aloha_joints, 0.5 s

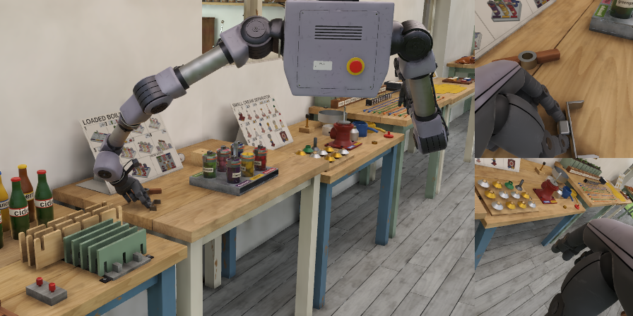R joints 14 19 127 17 -98 11, 496 -330 317, 6 0 -100, 100 0 6, 96, tips 15 -12 123, 26 105 124, 5 106 125, -16 106 122, -40 102 103. L joints -32 59 54 145 -50 -59, 173 592 13, 1 -58 -82, -97 -20 13, 5, tips 14 -31 124, 21 -59 125, 5 -44 70, -11 -41 62, -27 -38 56. Torso joints 732. Base. Camera -1636 159 709, 96 6 -28, 7 -100 2
[-0.551, 1.033, 0.940, 2.527, -0.879, -1.024, 0.05, 0.014, -0.031, 0.124, 0.021, -0.059, 0.125, 0.005, -0.044, 0.070, -0.011, -0.041, 0.062, -0.027, -0.038, 0.056, 0.245, 0.334, 2.208, 0.302, -1.714, 0.200, 1.00, 0.015, -0.012, 0.123, 0.026, 0.105, 0.124, 0.005, 0.106, 0.125, -0.016, 0.106, 0.122, -0.040, 0.102, 0.103, 0.732, 0.000, 0.000, 0.000]

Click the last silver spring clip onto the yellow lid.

[-0.721, 1.153, 1.067, 2.738, -0.806, -1.066, 0.00, 0.017, -0.041, 0.121, 0.020, -0.048, 0.121, 0.005, -0.044, 0.066, -0.011, -0.042, 0.057, -0.027, -0.039, 0.053, 0.245, 0.337, 2.209, 0.304, -1.714, 0.201, 1.00, 0.015, -0.012, 0.123, 0.026, 0.105, 0.124, 0.005, 0.106, 0.125, -0.016, 0.106, 0.122, -0.040, 0.102, 0.103, 0.732, 0.000, 0.000, 0.000]
